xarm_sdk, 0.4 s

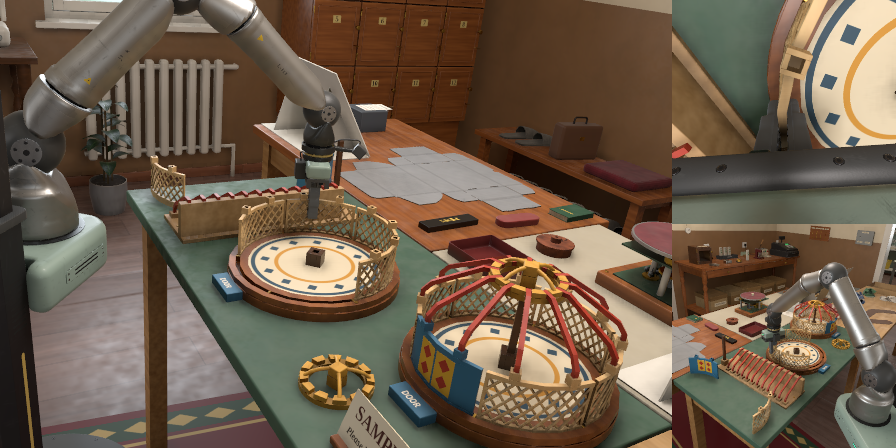R 323 -460 59, -1 0 -100, -95 -30 1, 6. Base. Camera -963 -712 596, 91 14 -39, 19 -98 10
arm.set_servo_cartesian([322.9, -460.3, 59.5, 179.7, 0.1, -72.6])
arm.set_gripper_position(44)
base.move(0.0, 0.0, 0.0)

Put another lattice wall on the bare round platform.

arm.set_servo_cartesian([321.9, -460.4, 58.5, 179.7, 0.0, -72.6])
arm.set_gripper_position(191)
